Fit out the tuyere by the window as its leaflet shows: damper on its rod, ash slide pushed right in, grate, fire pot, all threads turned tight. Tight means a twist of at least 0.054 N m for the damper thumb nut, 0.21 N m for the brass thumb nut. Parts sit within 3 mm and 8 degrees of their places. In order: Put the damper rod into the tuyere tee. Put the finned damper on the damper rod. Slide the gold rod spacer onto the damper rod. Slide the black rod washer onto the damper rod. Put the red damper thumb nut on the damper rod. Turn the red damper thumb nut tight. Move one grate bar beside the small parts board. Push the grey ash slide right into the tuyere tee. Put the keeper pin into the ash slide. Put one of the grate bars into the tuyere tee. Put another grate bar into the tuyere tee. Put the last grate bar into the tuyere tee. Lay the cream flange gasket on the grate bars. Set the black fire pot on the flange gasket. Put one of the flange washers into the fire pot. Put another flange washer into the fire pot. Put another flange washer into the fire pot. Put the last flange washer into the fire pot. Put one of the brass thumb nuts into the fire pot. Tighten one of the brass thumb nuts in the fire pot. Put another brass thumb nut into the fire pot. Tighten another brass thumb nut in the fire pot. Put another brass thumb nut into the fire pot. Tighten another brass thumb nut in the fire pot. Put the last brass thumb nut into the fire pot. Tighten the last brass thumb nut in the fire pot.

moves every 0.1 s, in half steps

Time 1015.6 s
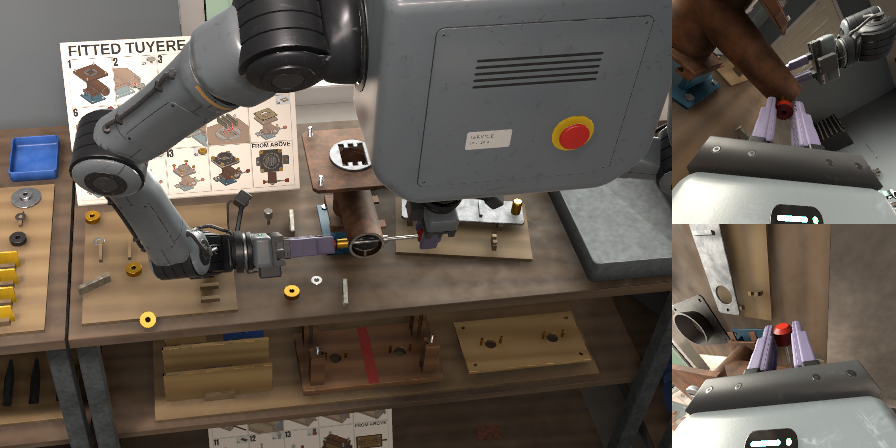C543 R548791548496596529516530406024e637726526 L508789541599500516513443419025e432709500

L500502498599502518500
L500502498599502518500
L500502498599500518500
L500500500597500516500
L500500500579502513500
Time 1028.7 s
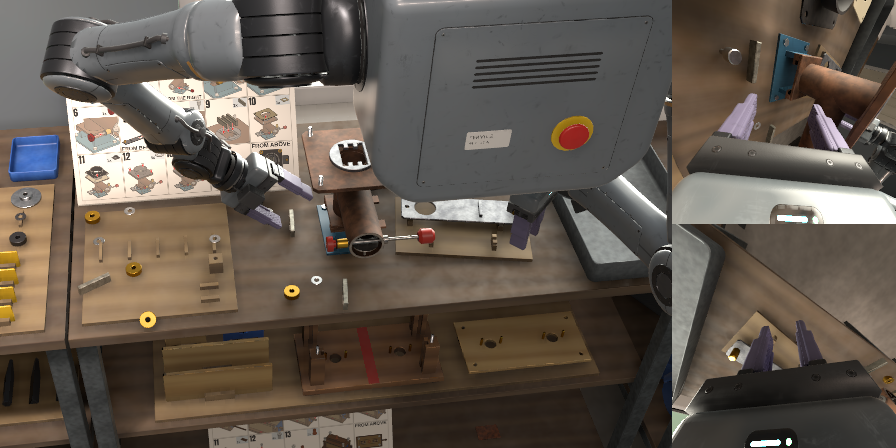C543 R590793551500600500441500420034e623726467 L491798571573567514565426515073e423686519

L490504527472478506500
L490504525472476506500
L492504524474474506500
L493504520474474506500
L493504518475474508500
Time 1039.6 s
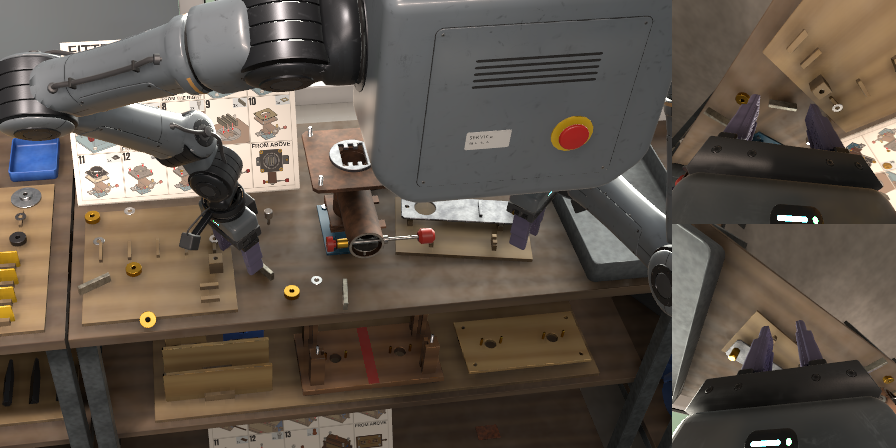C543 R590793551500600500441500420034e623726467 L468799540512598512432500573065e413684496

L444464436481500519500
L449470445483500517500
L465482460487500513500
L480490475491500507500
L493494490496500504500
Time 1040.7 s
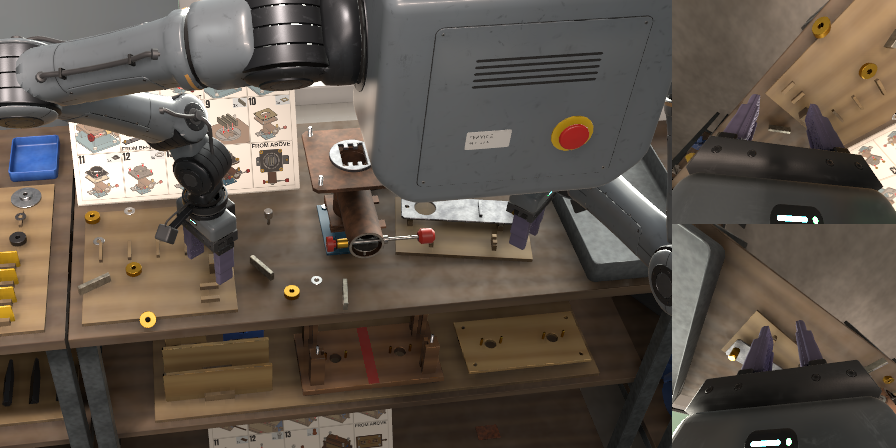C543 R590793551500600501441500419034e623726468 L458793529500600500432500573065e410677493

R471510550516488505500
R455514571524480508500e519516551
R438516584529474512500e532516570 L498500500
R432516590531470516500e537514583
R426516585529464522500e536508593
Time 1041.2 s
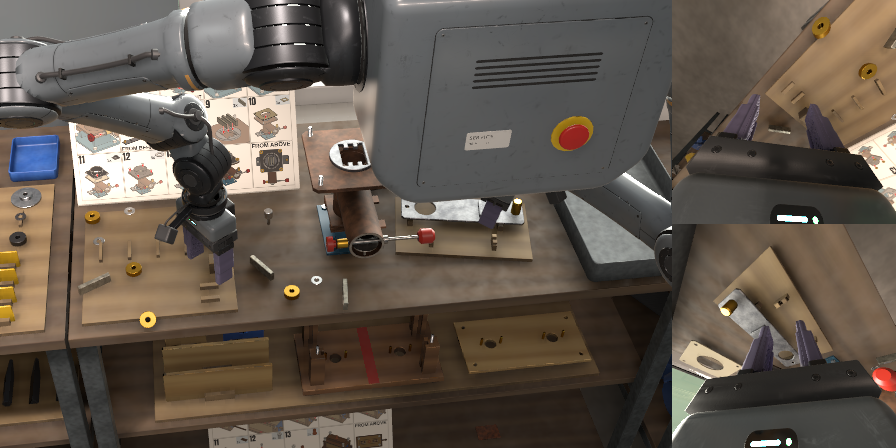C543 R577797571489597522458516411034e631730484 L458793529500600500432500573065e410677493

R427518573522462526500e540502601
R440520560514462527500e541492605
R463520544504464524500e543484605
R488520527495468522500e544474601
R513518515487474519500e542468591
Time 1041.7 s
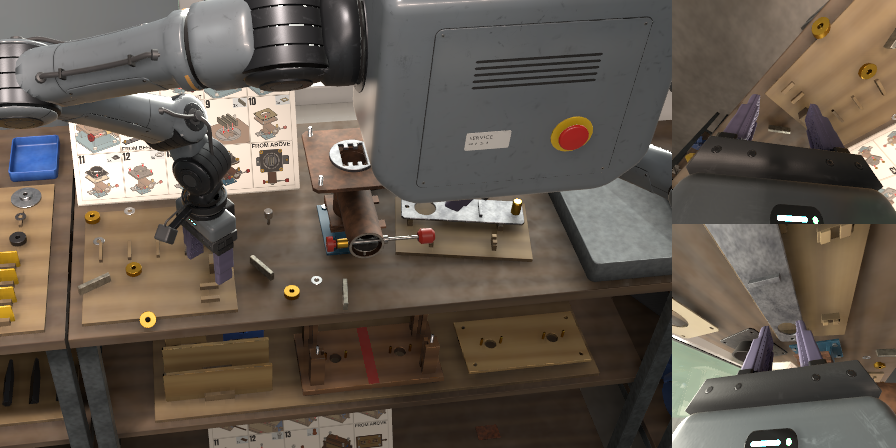C543 R564802586463589526483521404034e642727513 L458793529500600500432500573065e410677493

R532512508483480515500e539464581
R544508505479486511500e534464568
R546502503480492507500e524468556
R538500502484494505500e517474539
R526500502488496501500e510484525
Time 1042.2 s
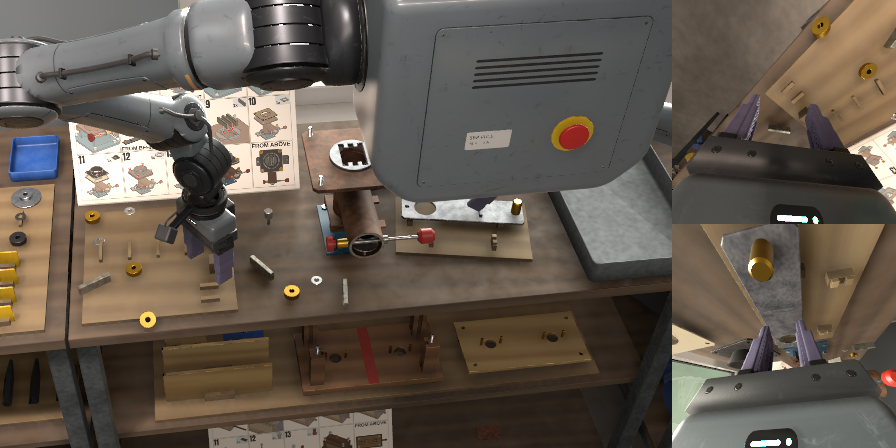C543 R574805588450587504496503400034e651719529 L458793529500600500432500573065e410677493

R512500499e505494512
R502500498498500500500
hold
hold
R500498502500500500540
R500500500500500500540
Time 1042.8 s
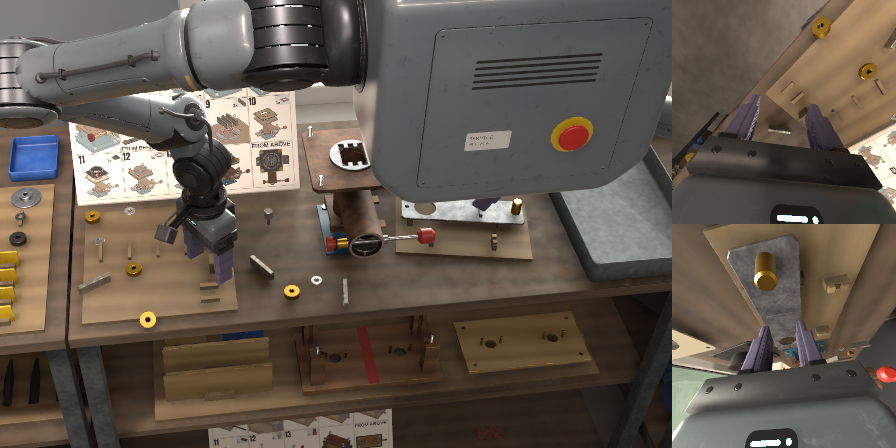C543 R576804588450587502496500400034e651718531 L458793529500600500432500573065e410677493

R500500500500500500540
R500500500500500500540
R500500500500500500537
hold
R500500500
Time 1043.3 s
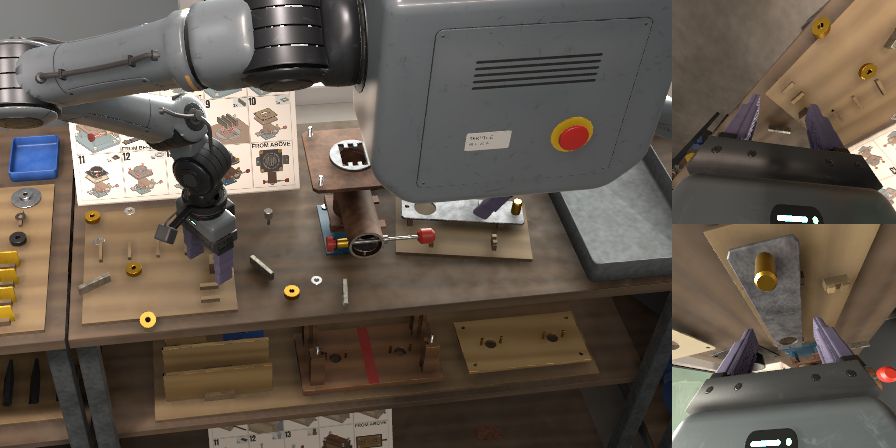C543 R576805588450587501496500400078e651718531 L458793529500600500432500573065e410677493

hold
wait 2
R494510502
R488522501
R484532501
R484536503502502500500
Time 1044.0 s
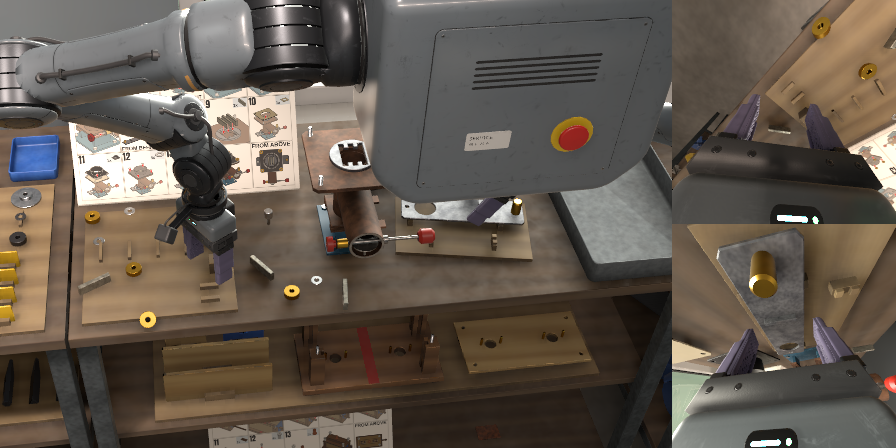C543 R573810588450587502496500400078e648719532 L458793529500600500432500573065e410677493

R486530503
R490520499
R496508500500500500500
hold
hold
R500500500500500500460
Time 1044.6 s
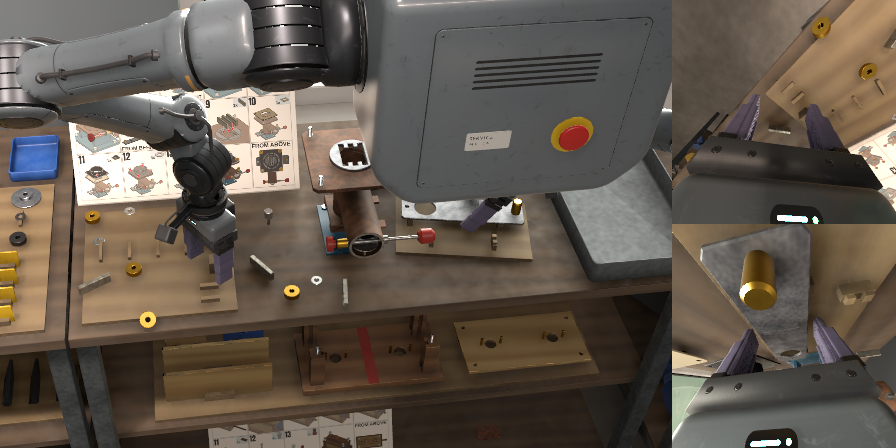C543 R571814589450587502496500400078e645721532 L458793529500600500432500573065e410677493

R500500500500500500460
R500500500500500500460
hold
R500500500500500500460
R500500500500500500490
R500500500500500500490
R500500500500500500490
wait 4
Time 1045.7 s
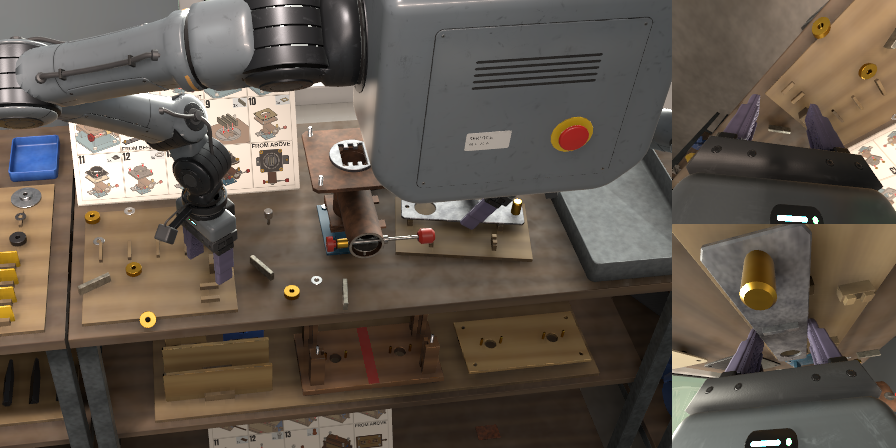C543 R571814588450587502496500400062e645721532 L458793529500600500432500573065e410677493

R500486500
R498472500500498500500
R486464501500490500500
R472464498500480500500
R456474493500476500500
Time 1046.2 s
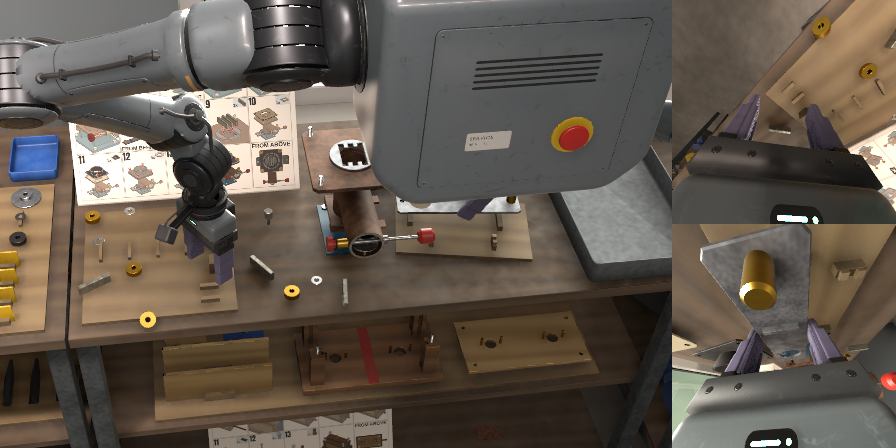C543 R568807588450587498504500400062e645720534 L458793529500600500432500573065e410677493

R448490491500476500500
R454500491500484500500
R470502496
R488502497
R498498500
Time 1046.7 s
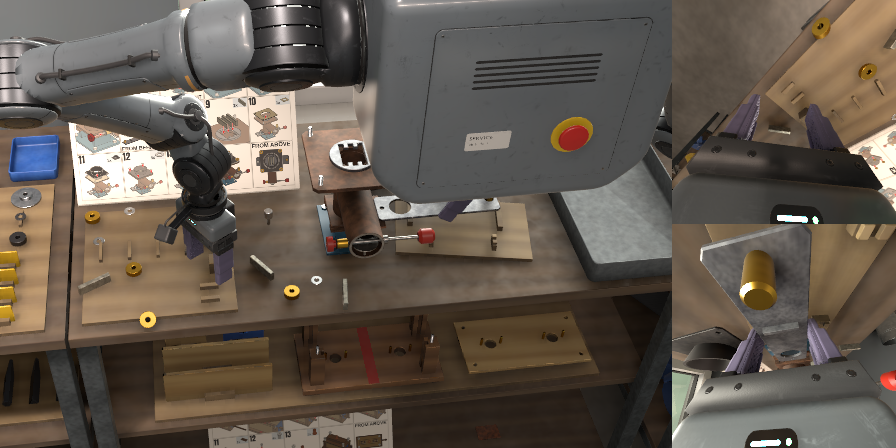C543 R558807586451587492515500401062e638720539 L458793529500600500432500573065e410677493

R500496502
hold
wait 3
R498502502500500502500
R494508504
R486504501500500502500
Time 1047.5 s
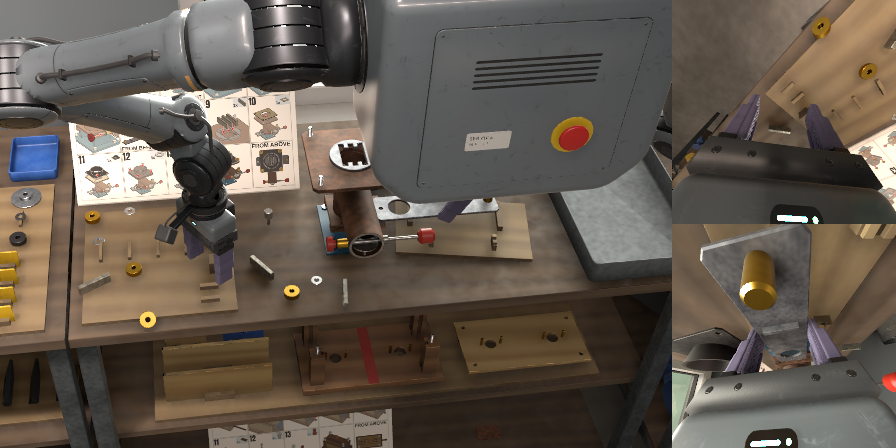C543 R558808586450586492515500401062e637721539 L458793529500600500432500573065e410677493

R482498499
R480498497
R476498496
R462496494
R450496493
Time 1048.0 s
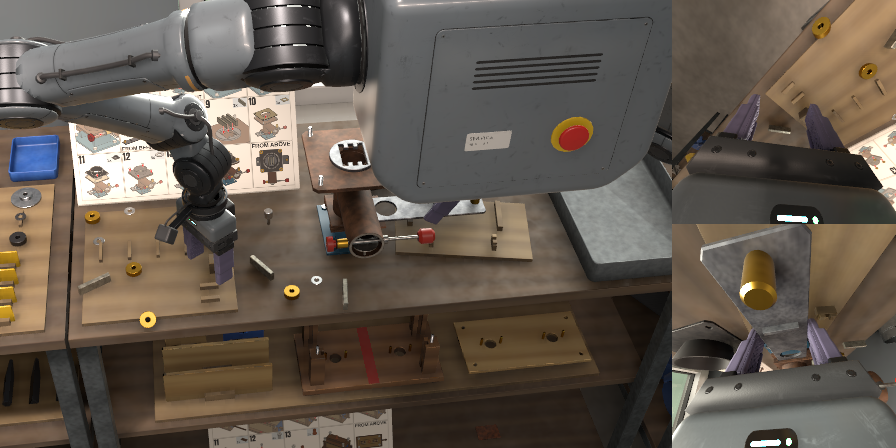C543 R551809585450586492515500401062e632722540 L458793529500600500432500573065e410677493

R444496492
R446496493
R458496493
R472496496
R488496499
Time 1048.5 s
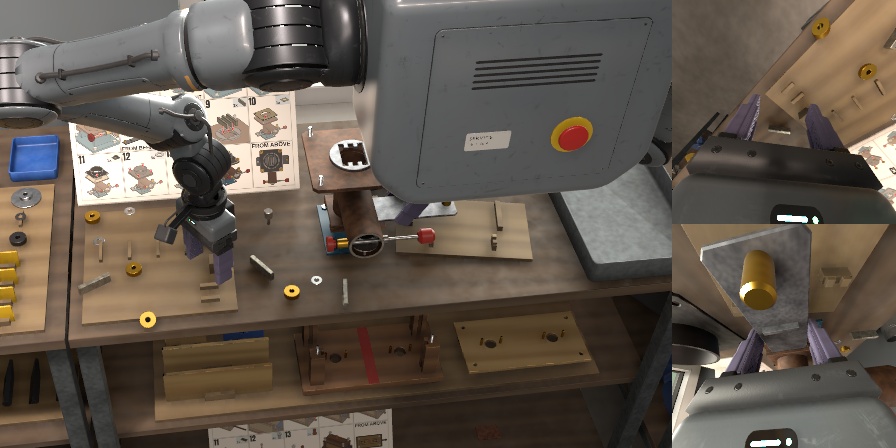C543 R538809583450586492515500401062e624723541 L458793529500600500432500573065e410677493

hold
hold
R500500500500500500510
R500500500500500500507
hold
hold
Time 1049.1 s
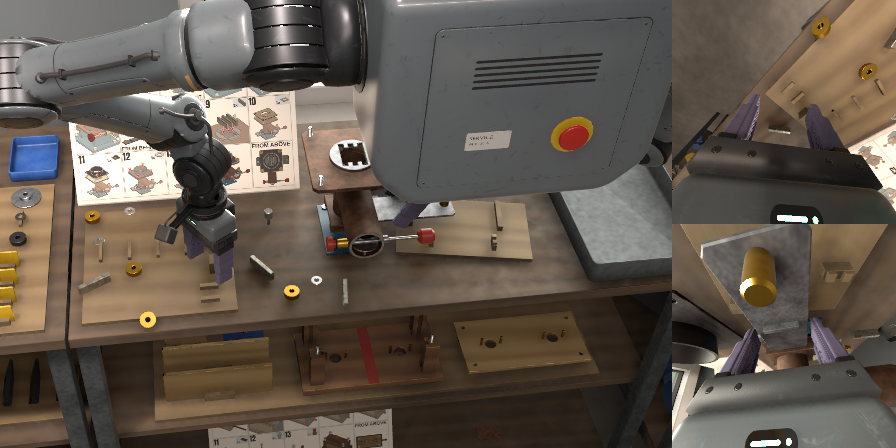C543 R537808583450586493515500401072e624723541 L458793529500600500432500573065e410677493

R506500500
R520502503
R536502506
R557502510
R573502513
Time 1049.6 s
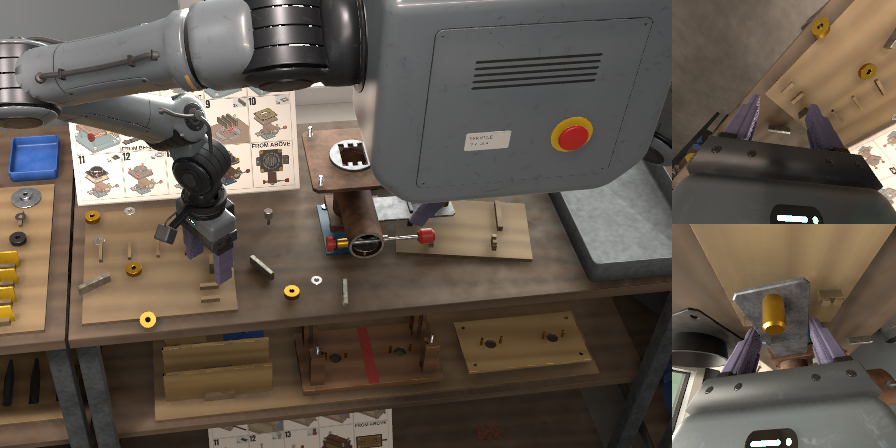C543 R547809585450586493515500401069e629723540 L458793529500600500432500573065e410677493

R563500510
R538500506
R514500501
R504500500
hold
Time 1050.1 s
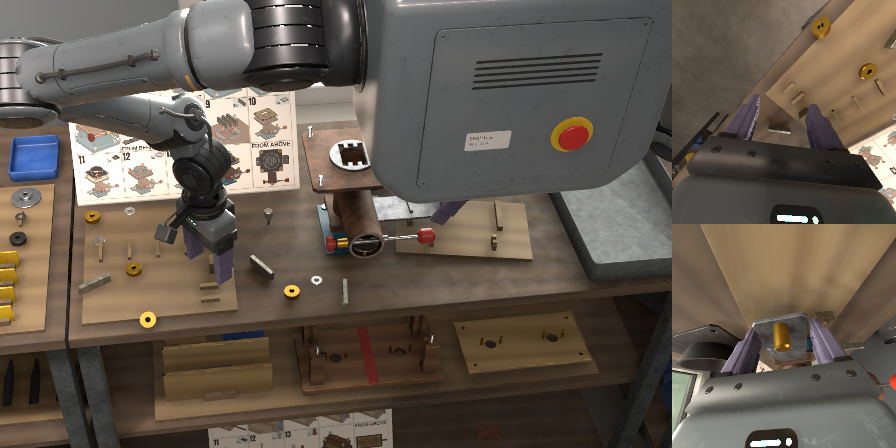C543 R555809586450586493515500401069e635721540 L458793529500600500432500573065e410677493

R500500500500500500481
hold
hold
hold
hold
hold
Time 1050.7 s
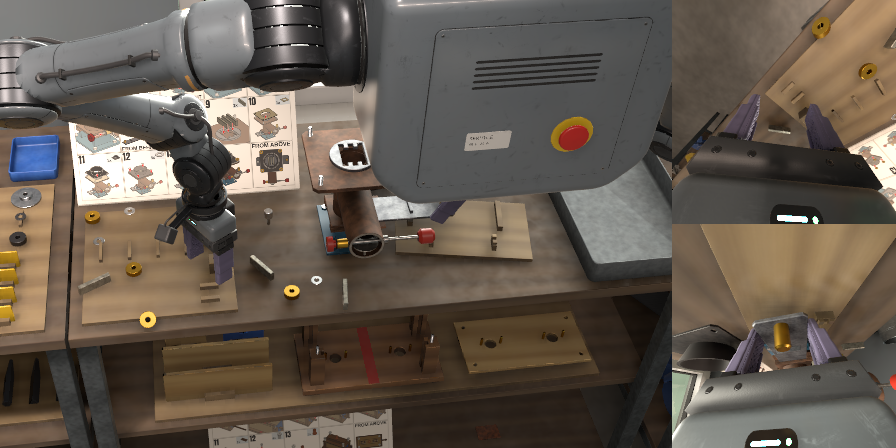C543 R555809586450586493515500401062e635721540 L458793529500600500432500573065e410677493

R486500497
R468500496
R445500490
R435500490
R443500490
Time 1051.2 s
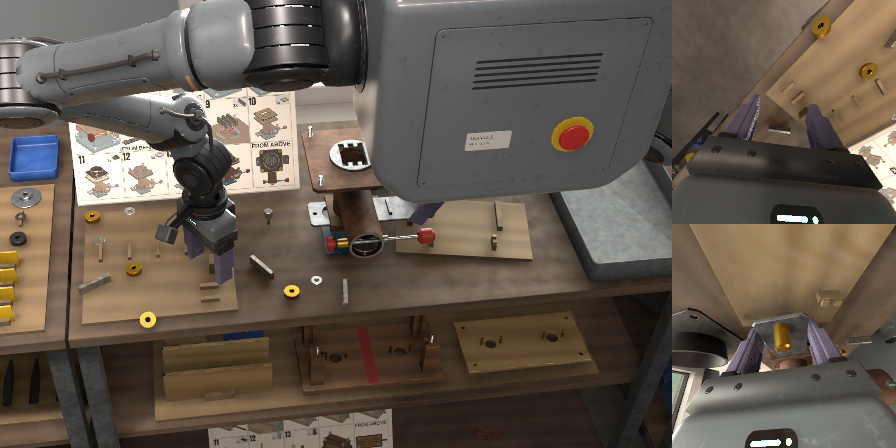C543 R543809584451587492516500401062e629723541 L458793529500600500432500573065e410677493

R456500493
R472500496
R480500497
R486500497
R488500499
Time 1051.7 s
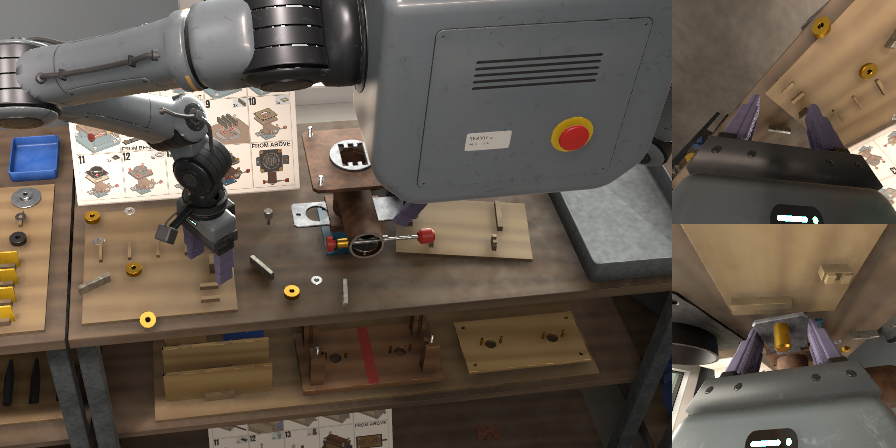C543 R538808583451587493515500401062e624723541 L458793529500600500432500573065e410677493

R492500499
hold
hold
R494500500500500502510
R494500500500500502508
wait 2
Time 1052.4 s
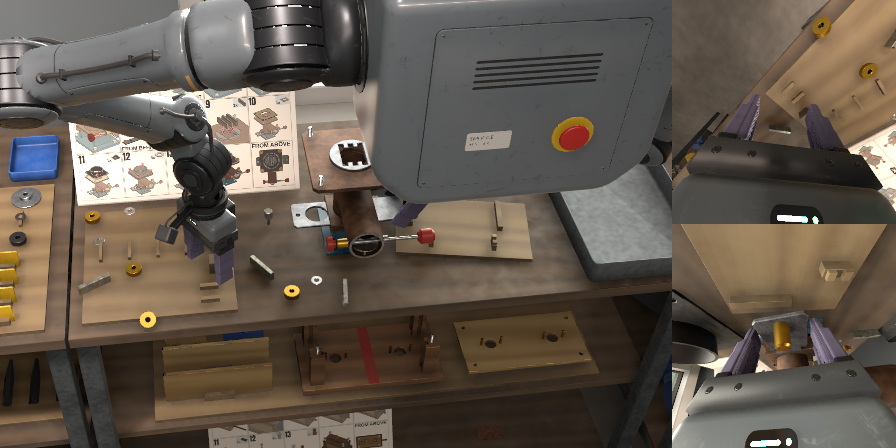C543 R536808583450587493515500401072e623723541 L458793529500600500432500573065e410677493

hold
hold
hold
hold
R508488501
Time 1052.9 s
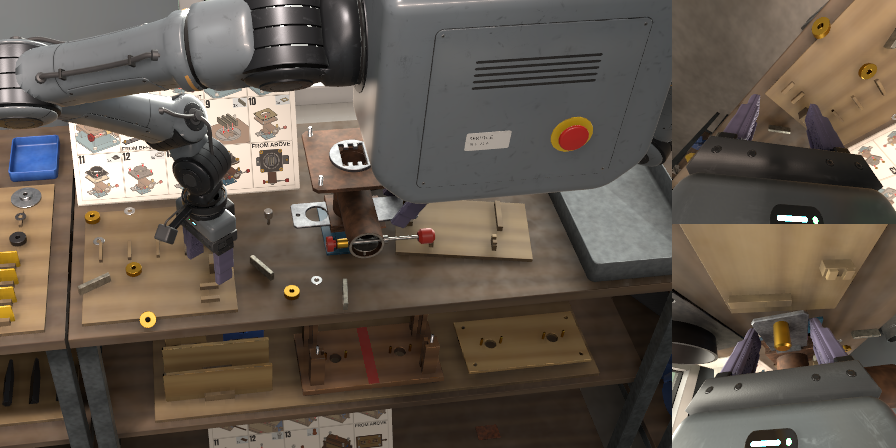C543 R536808583450586492515500401070e623723541 L458793529500600500432500573065e410677493

R516474503
R524462506
R528450506
R532442504
R536440504
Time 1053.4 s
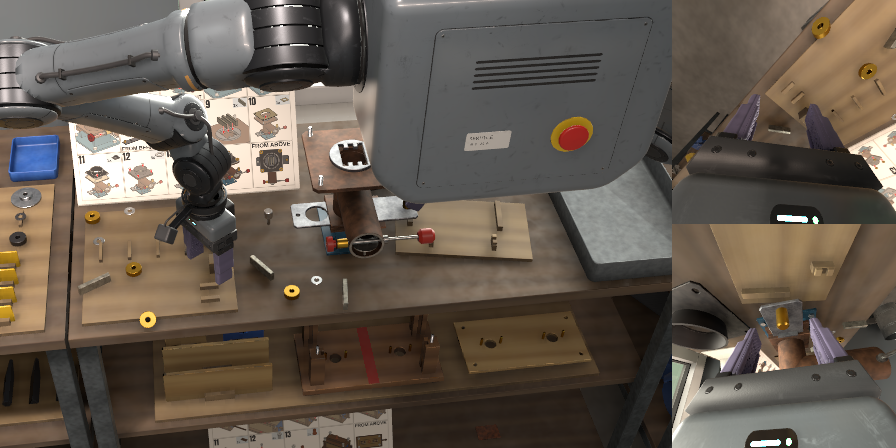C543 R543797584450586493515501401070e632722541 L458793529500600500432500573065e410677493

R528454504
R516472503
R506486500
R502496500
hold
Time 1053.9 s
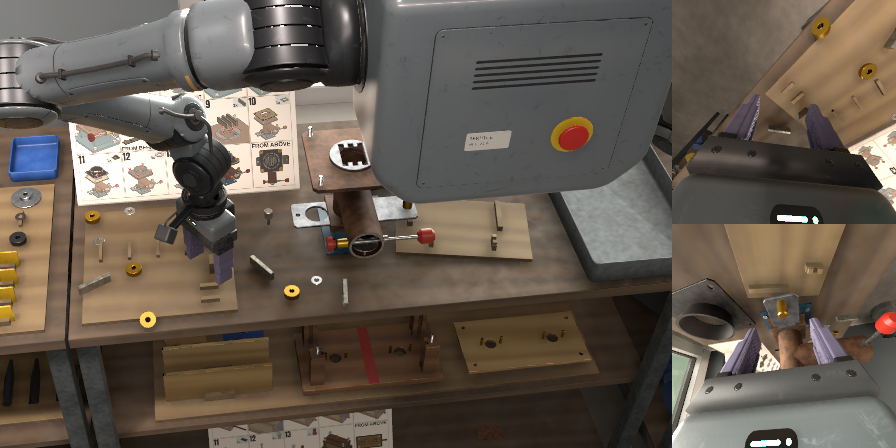C543 R548789585450586493515500401070e637720541 L458793529500600500432500573065e410677493

hold
hold
R500492500e498494496 L500492500e500490504
R500478500e498478496 L500478500e500476504
R498464502e500464498 L500462500e500464500
R500452502e502458500 L500452500e498458498
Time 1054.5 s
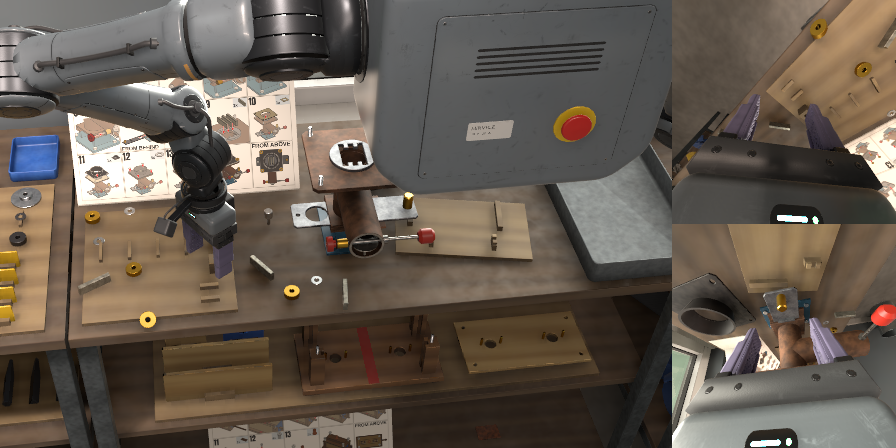C543 R548785585450586493515500401070e636715541 L458788529500600500432500573065e409672493

R500450500e502458500 L500452500e498456498
R500454500e502458500 L500454500e500458500
R500460500e500460500 L500460500e500460500
R500462500e500460498 L500462500e500462502
R500464500e500460498 L500462500e502462502
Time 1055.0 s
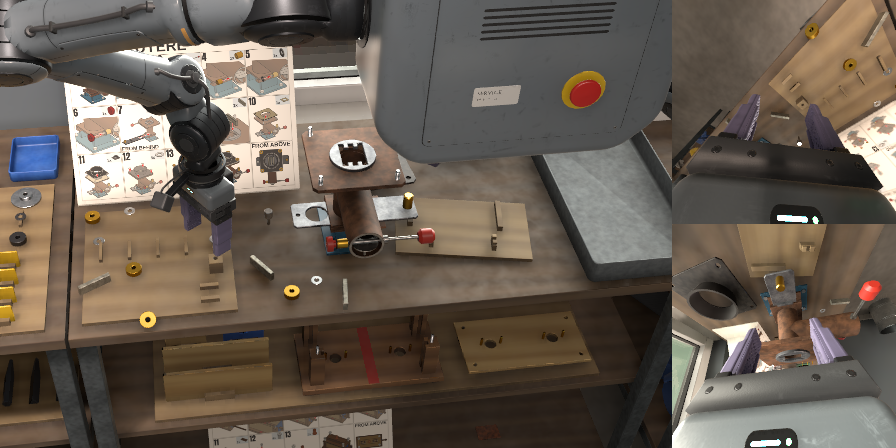C543 R548772585450586493515500401070e636704541 L458776529500600500432500573065e409660492

R500462500e502460498 L500460500e500460500
R500464498e502460498 L500464500e500462502
R500474500e498462498 L500474500e504468504
R500488500e498478498 L500488500
hold
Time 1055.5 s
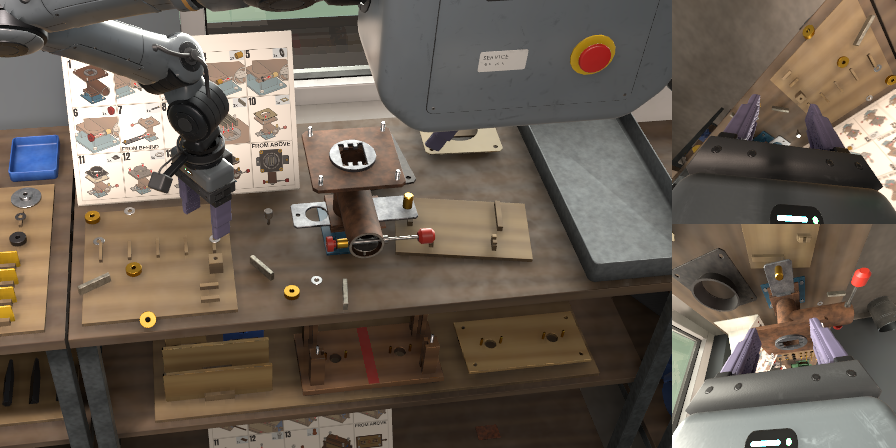C543 R548764585450586493515500401070e636694541 L458768529500600500432500573065e410651493

hold
hold
hold
hold
B505502500
B516505500
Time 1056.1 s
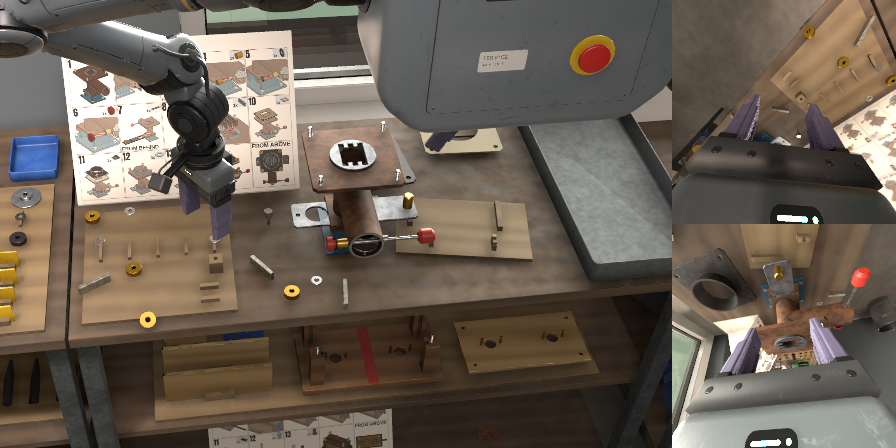C543 R547764585450586492515500401070e636695541 L458768529500600500432500573065e409651494

B529509501
B539513501
B547516500
B554517500
B558518501
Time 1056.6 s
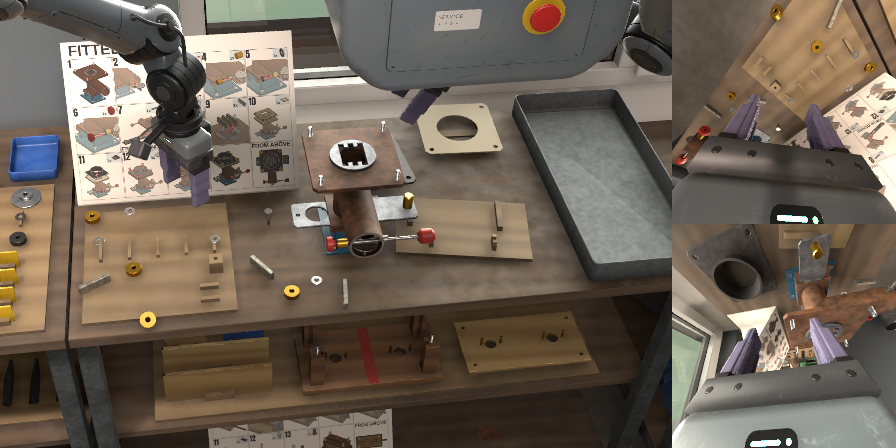C543 R536764606450586492515500401070e625695562 L446768550500600500432500573065e398651514

B559519501
B556519501
B552517501
B546515501
B537512500
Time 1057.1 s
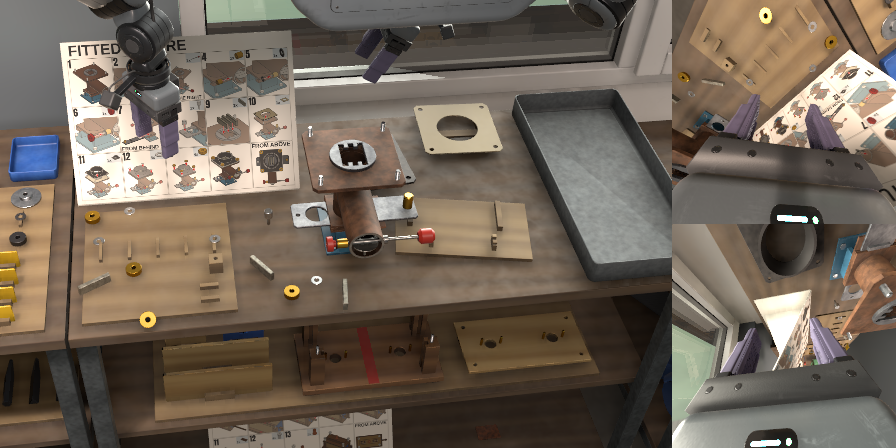C543 R521764635450586492516500401070e610695591 L431768578500600501431500573065e383651542

B526508500
B514504500
hold
hold
L514510497502502496497 B500500500
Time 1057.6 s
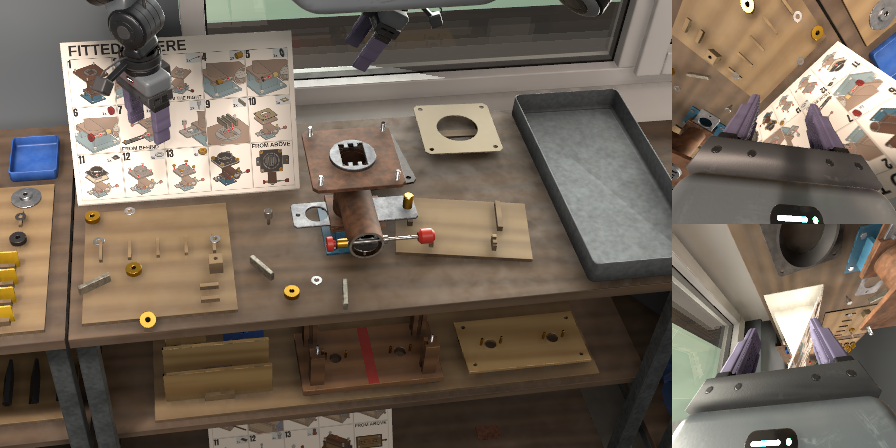C543 R517764641450586492516500401070e606695598 L428768585500600500431500573065e380651549

L530520498507506492500
L553534493511512487500
L573546489513516479479
L585554487516518477500
L589556490518518477484
